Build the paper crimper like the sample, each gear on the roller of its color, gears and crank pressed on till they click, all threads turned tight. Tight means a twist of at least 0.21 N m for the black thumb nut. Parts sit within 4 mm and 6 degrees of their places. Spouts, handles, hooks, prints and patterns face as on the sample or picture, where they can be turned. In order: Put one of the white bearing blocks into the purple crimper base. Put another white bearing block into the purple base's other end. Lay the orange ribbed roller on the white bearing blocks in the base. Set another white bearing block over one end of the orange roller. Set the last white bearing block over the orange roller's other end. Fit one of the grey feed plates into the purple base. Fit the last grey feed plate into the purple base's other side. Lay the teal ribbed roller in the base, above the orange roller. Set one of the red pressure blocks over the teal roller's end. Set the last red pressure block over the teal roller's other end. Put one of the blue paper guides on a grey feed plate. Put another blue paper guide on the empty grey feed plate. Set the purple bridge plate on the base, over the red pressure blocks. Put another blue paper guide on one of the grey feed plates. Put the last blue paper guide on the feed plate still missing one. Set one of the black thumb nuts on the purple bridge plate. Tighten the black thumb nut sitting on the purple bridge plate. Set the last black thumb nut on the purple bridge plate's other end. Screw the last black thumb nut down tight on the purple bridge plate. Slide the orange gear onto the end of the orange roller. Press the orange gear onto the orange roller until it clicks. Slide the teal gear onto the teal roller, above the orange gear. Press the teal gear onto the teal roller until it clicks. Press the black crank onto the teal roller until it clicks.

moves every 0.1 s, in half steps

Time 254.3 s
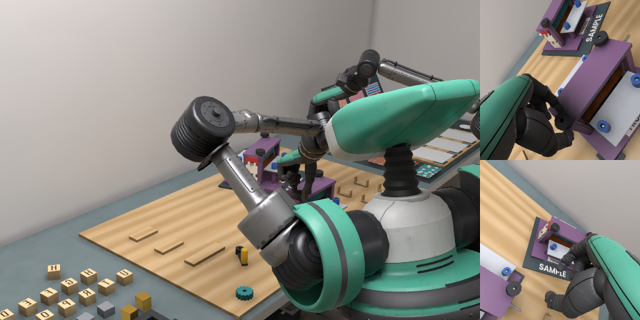C521 R557627633500600500420500560020t515522624i515571625m507543574r490540566l479540559e654606595 L539652590500600501549501413015t515474624i515432625m506457574r490460567l479460560e485588514

L500500498498520500500t501495499i501505499m500500499r500500499
L500500500498564500500t501484496i502516495m500500497r500500497l500500498
L500500500500596500500t502474491i504526490
L500500498500610500500t502472489i505528488m500500497r500500497l501500497e428570460
L498498498502610500500t502471489i505528488m500500497r500500497
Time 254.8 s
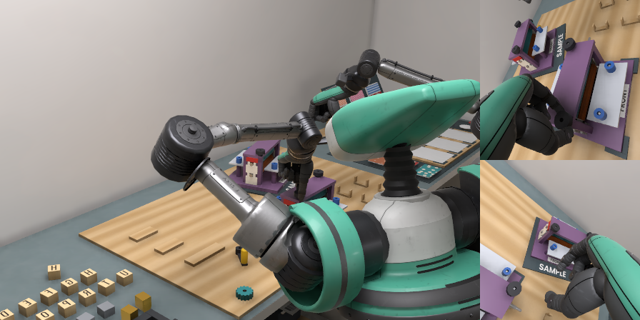C521 R557627633500600500420500560020t515522624i515571625m507543574r490540566l479540559e654606595 L539652589499600500496500400010t517471624i515435625m506456571r490460564l479460558e473598509

L500498500502606498500i505529488m500500497r500500497l501499498
L500498500500606498500t500474490i505527489m500500497r500500497l501500498e461602518
L500498500500608498500t500476491i502525490m500500497r500500497l500500498
L500500500500614498500t501479493i501522492m500500497l500500498
L500498500502616500500t500482494i503519494m500500497r500499497l500500498
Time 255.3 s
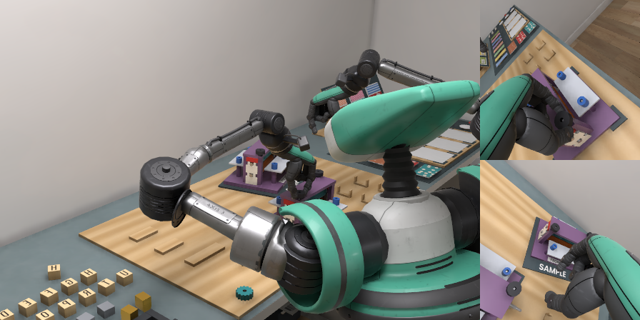C521 R557627633500600500420500560020t515522624i515571625m507543574r490540566l479540559e653606595 L538653589500600500417500445010t517471624i515435625m506456567r490460559l479460554e467619513

L500498500500618500500t499486496i503515496m500500497l500499498
L500500502500618500500t498489497i502512496l500499498e554522585
L502500502500618500500t498493498i502510497m500499498r499499499
L502500500500616502500t497494499i501508498l500499499e573492577
L502500500500618502500t498490498i502512497r500499499
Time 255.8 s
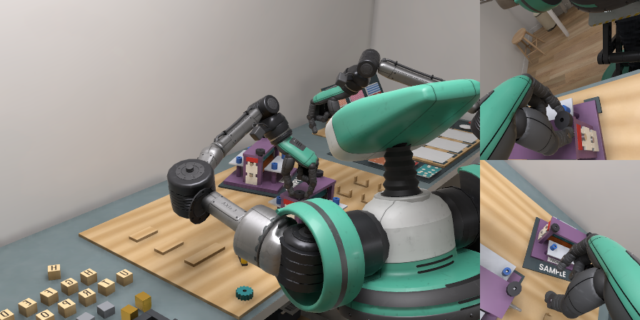C521 R557627633500600500420500560020t515522624i515571625m507543574r490540566l479540559e654606595 L538653589501600501409500542012t516472624i515435625m506455563r490459557l478459552e480626533

L500498500498612502500t499482494i503518494r500498499e582472563
L502500500498602502500t500480493i503521493e576444543
L504498499501592504500t500485495i502516495e575398519
Re502502500 L502498500501574504500t500495499i501506499r500501500e573392505
L500498500501552504500t499501500i500499500e563414497
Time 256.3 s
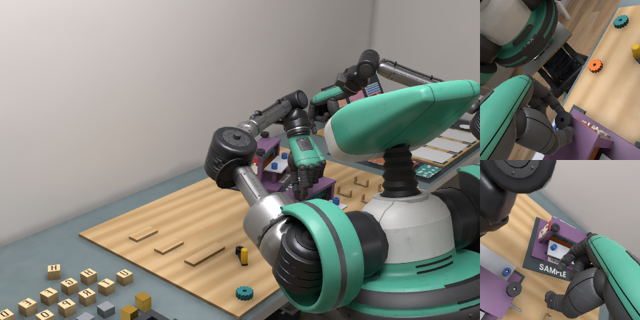C521 R557627633501600500420500560020t515522624i515571625m507543574r490540566l479540559e653606595 L539653589501600501472500596011t517472624i515436625m506455563r490457556l478458551e498610542

L500498500500514502500t498501500i500498500
L498498500500478502500t498502500i500498500
L496498501500436502500t499502500i500497500e458510484
L498500498500406502500t500504500i501496500e426526470
R500498498 L498500498500388500500t500503500e407534456
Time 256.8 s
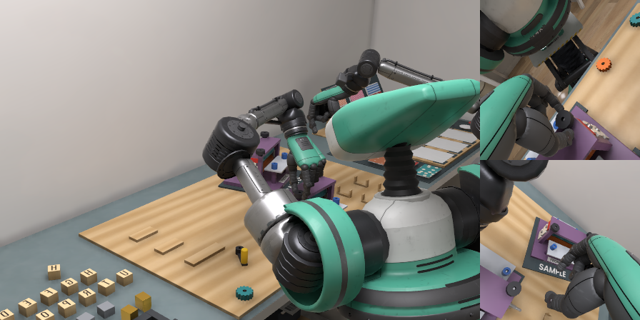C521 R557627633500600500420500560020t515522624i515571625m507543574r490540566l479540559e654606595 L539652590500600501446499584017t516475624i515431625m506455563r490458556l478458551e495607538

Re498500500 L498500498500384500500i500499500m500501502r500501502l500501501e402544443
L498496500500382500500t500501500m500501506r500501504l501502503
L500496498500382500500i499500500m500501508l501503504
L500496498502382500500m500501507r500501506l501501505e440474408
L500498498502382500500i500499500m500500502
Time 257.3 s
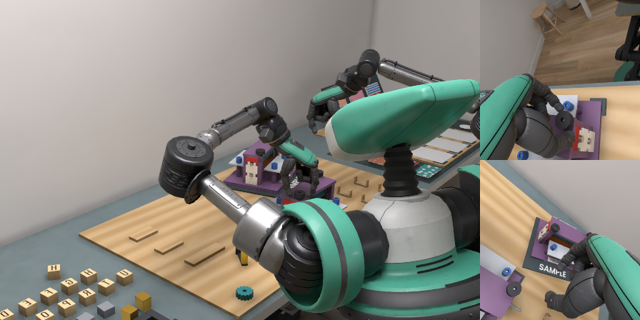C521 R557627633500600500420500560020t515522624i515571625m507543574r490540566l479540559e654606595 L538653590499600500400499498019t515477624i515430625m506457570r490460561l479461555e474610521

L500498498502382500500m500500502r500500504l500500503e475444409
L502498498502384500500m500500502r500500502e501422418
L502496498502388500500m500500502r500500502l500500502
L502498500502394500500m500500502e556394445
L502500500502400500500m500499502
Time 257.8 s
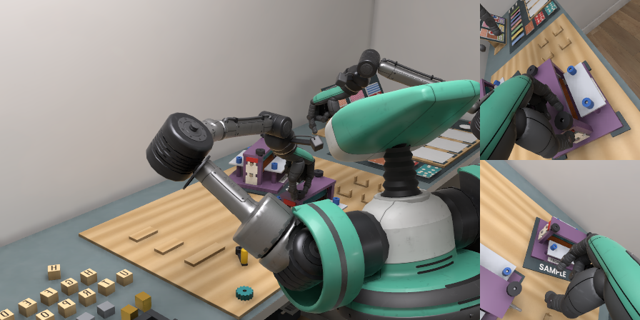C521 R557627633500600500420500560020t515522624i515571625m507543574r490540566l479540559e654606595 L539652590500600500447500415019t515477624i515429625m506457573r490460566l479461559e476591502

L500500500500404502500e595398476
L498500498500404502500e579432498
L496498501500396502500e560464524
L498500500500394502500t500498500i500503500e543492548
L498498502500416502500t500496500i500504500e524508554
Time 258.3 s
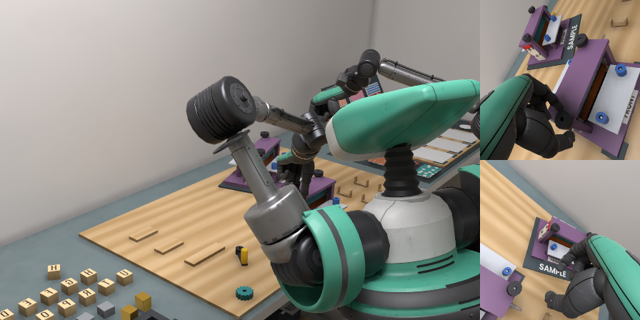C521 R557627633500600500420500560020t515522624i515571625m507543574r490540566l479540559e653606595 L539652589501600500531500405019t515477624i515429625m506456574r490460566l479461559e494576504

L500498502500444502500i500504500e507514545
L500498500500472502500t499496500i499504500
Lt500499500i500501500
Lt501492498i501508498m500500498r500500499l500500499
Lt502481494i503519493m500500497r500500497l500500497
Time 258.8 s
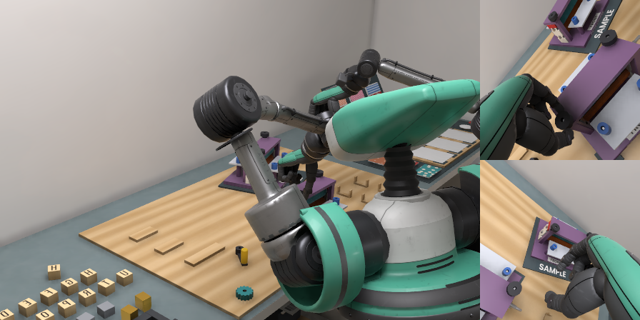C521 R557627633500600500420500560020t515522624i515571625m507543574r490540566l479540559e654606595 L539652590500600501554501416013t515473624i515433625m506456574r490460566l479461559e495578510

L500498500500504500500t503471489i505529488m500500497l501500497e490508500
L502498500500518500500i504527489m500500497r500500497e464526503
L502498502500540498500t502472489i505527489m500500497r500500497l501499498e431554502
L502498500500574498500m500500497l500500498e399588494
L500498500500598498500t504472490i505527489m500500497r500500497l500500498
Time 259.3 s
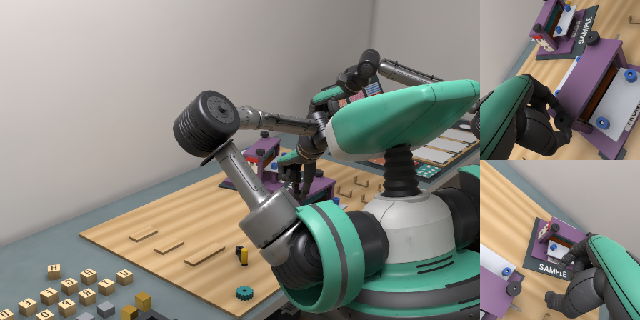C521 R557627633500600500420500560020t515522624i515571625m507543574r490540566l479540559e653606595 L539652590500600500529500404010t513471623i516435625m507456569r490460561l479460555e483588510

L500498500502608500500m500500497r500500497l500500498
L500498500502608500500t506475491i504525491m500500497l500499498
L502498500502608500500t505477492i504522492m500500497r500499498l500499498e451590500
L502498500500606498500t505479493i502521493m500500497l500499498e463606526
L502498500500610500500m500499498r499499499
